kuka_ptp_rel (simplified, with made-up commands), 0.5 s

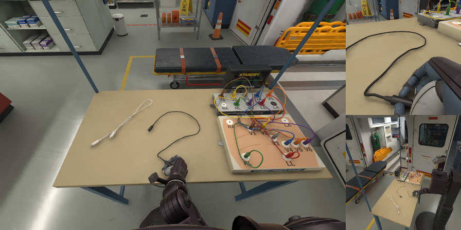R joints -22 7 -46 135 -47 -75 96, 315 8 853, 45 46 -76, 71 -70 1, 4, tips 14 24 92, 16 44 92, 6 38 52, -9 36 47, -19 35 43. Torso joints 682. Base. Head -2 52. Camera 124 -4 1396, 62 -2 -79, -3 -100 0

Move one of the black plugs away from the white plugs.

PTP_REL {A1 0.02, A2 0.01, A3 0.07, A4 0.32, A5 0.13, A6 -0.19, A7 -0.27}
GRIP(13.5)
SET_thumb({thumb_x -0.2, thumb_y -14.5, thumb_z 3.2})
SET_index({index_x -4.0, index_y 21.8, index_z 8.9})
SET_middle({middle_x 0.0, middle_y -0.5, middle_z 1.0})
